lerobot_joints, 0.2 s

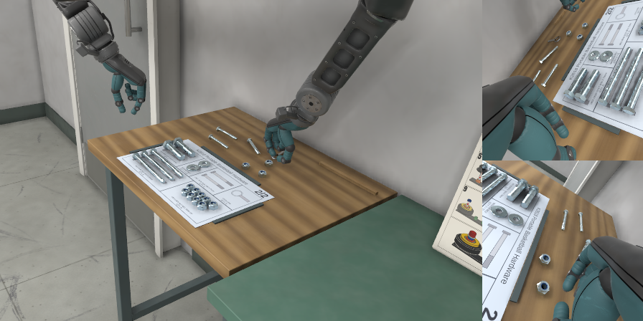R joints 86 30 -145 98 32 1 41, 388 -109 55, -3 -3 -100, 18 98 -3, 7, tips 17 31 106, 18 63 107, 6 43 74, -10 40 66. L joints -11 83 -63 137 -17 -37 69, 183 247 99, -8 5 -100, -84 54 10, 4, tips 15 -33 124, 16 -61 126, 6 -44 74, -10 -40 66. Torso joints 500. Base. Camera -296 -847 568, 55 70 -46, 80 -59 5
{"right_j1.pos": 85.8, "right_j2.pos": 29.7, "right_j3.pos": -145.3, "right_j4.pos": 98.3, "right_j5.pos": 31.5, "right_j6.pos": 0.5, "right_j7.pos": 41.0, "right_grip.pos": 7, "right_thumb_x.pos": 17.4, "right_thumb_y.pos": 31.3, "right_thumb_z.pos": 106.1, "right_index_x.pos": 17.9, "right_index_y.pos": 63.0, "right_index_z.pos": 107.4, "right_middle_x.pos": 6.5, "right_middle_y.pos": 43.1, "right_middle_z.pos": 74.2, "right_ring_x.pos": -10.0, "right_ring_y.pos": 40.2, "right_ring_z.pos": 65.9, "left_j1.pos": -10.9, "left_j2.pos": 83.0, "left_j3.pos": -63.3, "left_j4.pos": 136.9, "left_j5.pos": -17.4, "left_j6.pos": -37.3, "left_j7.pos": 68.8, "left_grip.pos": 5, "left_thumb_x.pos": 15.1, "left_thumb_y.pos": -33.0, "left_thumb_z.pos": 124.2, "left_index_x.pos": 15.7, "left_index_y.pos": -61.0, "left_index_z.pos": 125.5, "left_middle_x.pos": 6.2, "left_middle_y.pos": -43.9, "left_middle_z.pos": 74.1, "left_ring_x.pos": -9.9, "left_ring_y.pos": -39.9, "left_ring_z.pos": 65.7, "t1.pos": 500.4, "forward.pos": 0.0, "left.pos": 0.0, "turn_left.pos": 0.0}

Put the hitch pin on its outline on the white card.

{"right_j1.pos": 86.2, "right_j2.pos": 23.1, "right_j3.pos": -147.2, "right_j4.pos": 90.9, "right_j5.pos": 17.9, "right_j6.pos": 7.7, "right_j7.pos": 55.5, "right_grip.pos": 7, "right_thumb_x.pos": 17.5, "right_thumb_y.pos": 31.1, "right_thumb_z.pos": 106.2, "right_index_x.pos": 17.8, "right_index_y.pos": 63.0, "right_index_z.pos": 107.3, "right_middle_x.pos": 6.4, "right_middle_y.pos": 43.1, "right_middle_z.pos": 74.3, "right_ring_x.pos": -9.9, "right_ring_y.pos": 40.2, "right_ring_z.pos": 66.0, "left_j1.pos": -10.9, "left_j2.pos": 82.9, "left_j3.pos": -63.3, "left_j4.pos": 136.7, "left_j5.pos": -17.3, "left_j6.pos": -37.1, "left_j7.pos": 68.8, "left_grip.pos": 5, "left_thumb_x.pos": 15.3, "left_thumb_y.pos": -33.2, "left_thumb_z.pos": 124.3, "left_index_x.pos": 15.6, "left_index_y.pos": -60.2, "left_index_z.pos": 125.5, "left_middle_x.pos": 6.1, "left_middle_y.pos": -44.0, "left_middle_z.pos": 74.1, "left_ring_x.pos": -9.9, "left_ring_y.pos": -40.5, "left_ring_z.pos": 65.1, "t1.pos": 501.4, "forward.pos": 0.1, "left.pos": -0.1, "turn_left.pos": 0.0}
